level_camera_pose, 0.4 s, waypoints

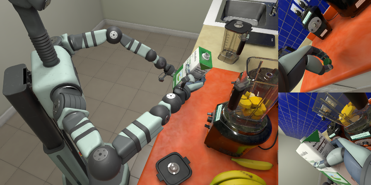R 188 545 622, 11 -22 97, 88 47 0, 58, tips 11 7 106, 17 81 107, 3 75 106, -11 77 102. L 196 887 869, 17 98 -5, -97 18 13, 19, tips 14 -22 104, 19 -53 105, 5 -53 105, -8 -36 47. Camera 955, -5 73 68, 100 6 0
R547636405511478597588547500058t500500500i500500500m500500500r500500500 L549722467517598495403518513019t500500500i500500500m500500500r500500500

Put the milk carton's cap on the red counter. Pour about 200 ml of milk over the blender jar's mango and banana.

R557616398516475596581558502043t507518500i499495501m501490499r500496500 L551731466519598494404520520004t501479493i498512496m500510496
